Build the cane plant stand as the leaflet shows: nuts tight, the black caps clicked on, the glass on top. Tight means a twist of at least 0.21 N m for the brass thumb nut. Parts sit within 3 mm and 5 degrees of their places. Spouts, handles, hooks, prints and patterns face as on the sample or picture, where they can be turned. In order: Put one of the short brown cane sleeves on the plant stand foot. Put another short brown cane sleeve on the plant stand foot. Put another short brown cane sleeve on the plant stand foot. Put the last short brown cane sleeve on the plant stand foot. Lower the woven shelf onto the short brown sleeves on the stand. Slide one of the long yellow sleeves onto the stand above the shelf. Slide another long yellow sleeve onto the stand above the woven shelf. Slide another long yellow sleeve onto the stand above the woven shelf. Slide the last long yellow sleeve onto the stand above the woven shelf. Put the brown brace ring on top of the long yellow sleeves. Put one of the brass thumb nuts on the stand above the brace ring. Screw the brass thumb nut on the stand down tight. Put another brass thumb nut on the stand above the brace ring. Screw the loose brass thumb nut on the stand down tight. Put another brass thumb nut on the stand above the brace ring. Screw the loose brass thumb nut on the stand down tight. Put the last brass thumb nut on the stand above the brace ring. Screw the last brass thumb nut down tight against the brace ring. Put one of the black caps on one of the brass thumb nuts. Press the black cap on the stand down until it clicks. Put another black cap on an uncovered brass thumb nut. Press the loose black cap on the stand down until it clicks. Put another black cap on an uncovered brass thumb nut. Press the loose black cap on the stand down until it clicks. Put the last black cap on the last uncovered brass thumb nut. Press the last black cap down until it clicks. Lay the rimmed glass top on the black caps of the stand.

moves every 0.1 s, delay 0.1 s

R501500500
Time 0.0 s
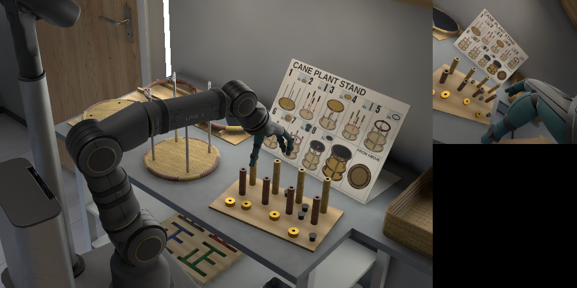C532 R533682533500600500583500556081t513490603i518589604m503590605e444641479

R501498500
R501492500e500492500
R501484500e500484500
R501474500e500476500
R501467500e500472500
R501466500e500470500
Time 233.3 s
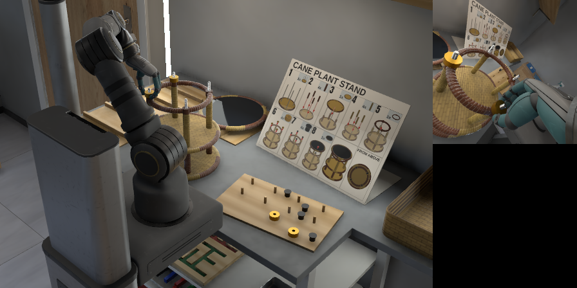C532 R454685619500600500587500450021t512520604i518555606m503553606e436625553

hold
Rt502505499m500498499
R500498500500500500500t501502499i500497499m500499499
R500498500500496500500t500499500i500501500m500501500
R501499500500477500500
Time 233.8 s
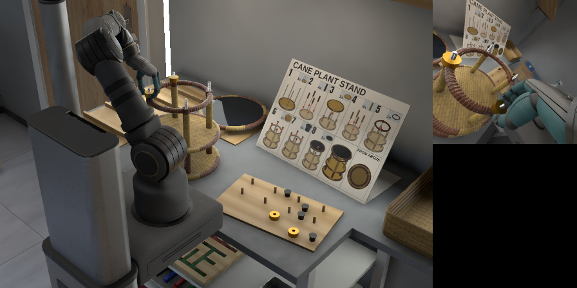C532 R454685620500600500586500450023t512520604i518557606m503553606e436625553

R501500500500454500500t500498500i500501500m500502500e519476468
R502500500500435500500t500497500i500501500m500502500
R501500500500425500500t500496500i500503500m500504500
R501501500500421500500t500495500i500507499m500508500
R500502500499420500500t501498500i500505499
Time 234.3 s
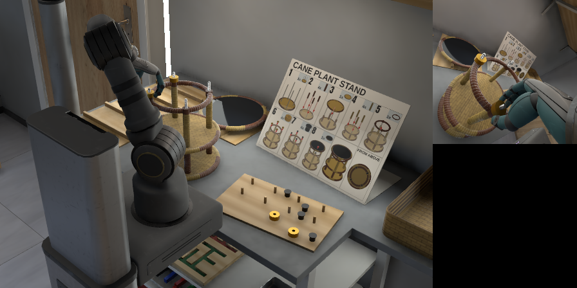C532 R455684620500600500599500511029t512517604i518560606m503557606e443617542

R499503500499420500500t501500500i500502499e613486480
R498503501500419500500
R498501501501419501500i500499500e610515487
R499498500501420501500m501500499
R500497500501420501500
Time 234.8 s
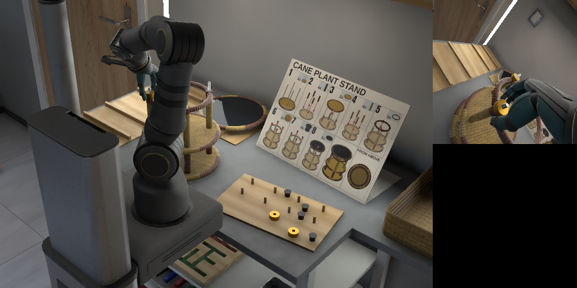C532 R454685620500600498541501591035t513516604i518563605m503563606e482612533

R501498500501421500500
R501499500501420501500
R501500501501420501500
R501502500501420501500e557592551
R500502500501419501500
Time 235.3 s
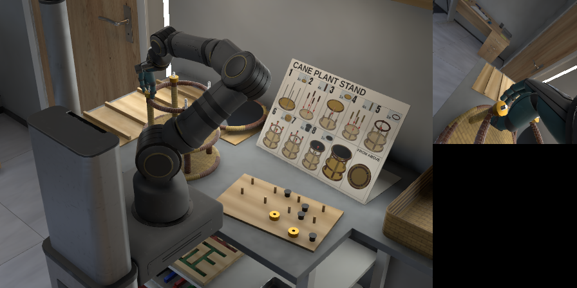C532 R454684620501600499443501582034t513516604i518563605m504563605e518632537

R500503500501419501500
R500502500500418501500e490556568
R500501500500419501500
R500501499500419501500
R500500499500419500500
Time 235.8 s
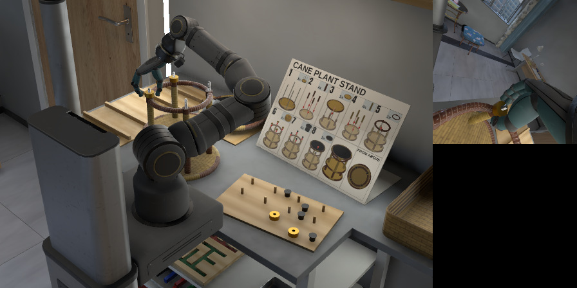C532 R454685620500600500402500482034t513516604i518563605m504563605e521660565

R500500499500423500500e450490548
R500498499500442500500
hold
hold
hold
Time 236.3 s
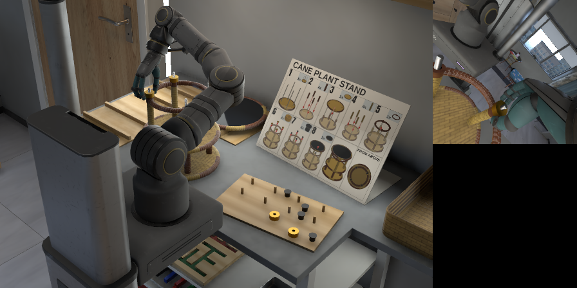C532 R454685620500600500436500423034t513516604i518563605m504563605e508658577

hold
hold
Rt500502500i500498500m500498500
Rt500505500i500495500m500496500
Rm500496500
Rt500501500i500495500m500496500
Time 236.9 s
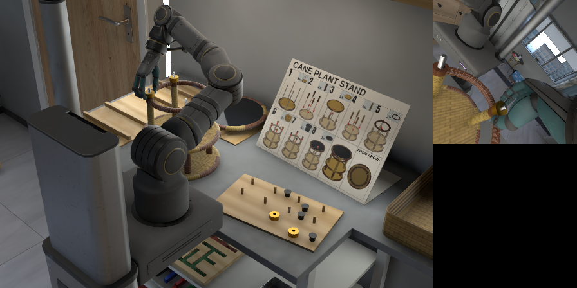C532 R454685620500600500438500422029t513518604i518560605m504560605e507658578

Rt500499500i500495500m500496500
Ri500495500m500496500
Ri500495500m500496500
Ri500501500m500496500
Rm500496500
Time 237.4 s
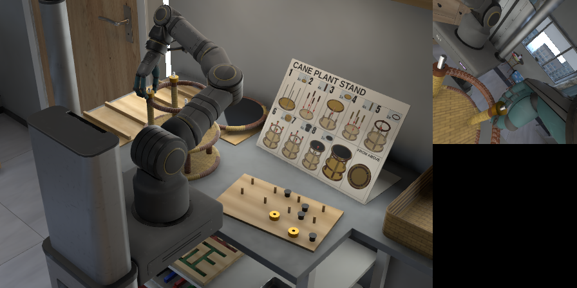C532 R454685620500600500438500422025t513517605i518554606m504554605e507658578

Rm500496500
Rt500503500i500497500m499500500
Rt500507499i500494499m500499499
R501500500500503500500t500506499i500495499e502494496
R501500500500522500500t500506499e515484480
R501500500500545500500t500507499i499495499
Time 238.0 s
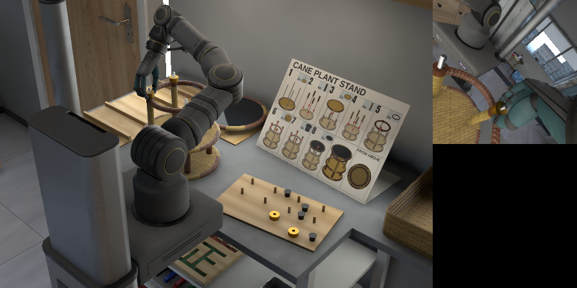C532 R454685620500600500437500422022t513519604i518554606m504553605e507658577

R502500500500565500500i499495498m500498499
R501499500500575501500i499494498
R501499500500579501500t502508498m500497499e532469431
R501499500500580501500t503509498i500493498
R501499499500580501500t503510498
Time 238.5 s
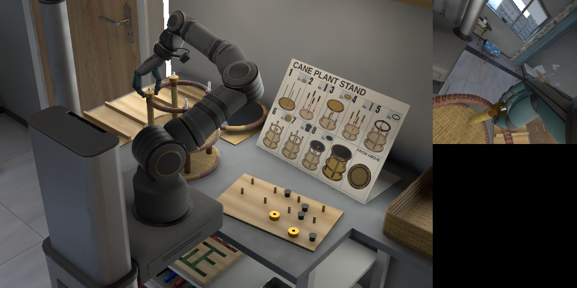C532 R454685620501600501401501484022t512519604i518554605m504553605e519648560

R501499499501580501500
R502499498501581501500
R502499498501581501500e424425437
R501499498501580501500
R501502499501580501500t502507498i499491497m500494497
